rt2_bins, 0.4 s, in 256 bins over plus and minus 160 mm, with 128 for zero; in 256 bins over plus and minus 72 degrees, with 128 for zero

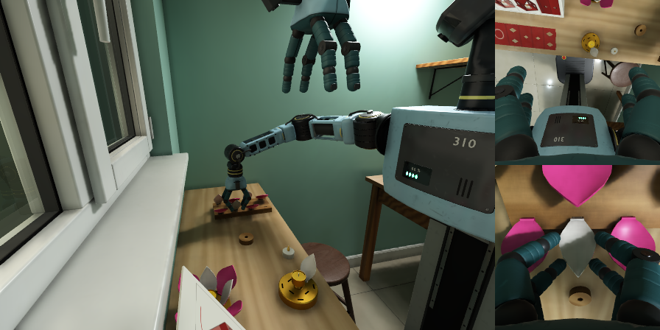R 437 -511 61, 0 0 -100, -100 8 0, 37, tips 19 -27 131, 19 27 131, -19 22 130, -19 -22 130. L 411 -29 512, 0 0 -100, 0 -100 0, 112, tips 19 66 131, 19 -66 131, -19 -66 131, -19 66 131. Base. Camera 631 314 498, -27 -92 -30, -96 29 -3

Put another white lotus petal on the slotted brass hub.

0 125 141 180 128 128 130 204 128 128 128 128 128 128 128 128 128 128 128 128 128 128 128 128 128 128 0 128 128 128 128 128 128 128 128 128 128 128 128 128 128 128
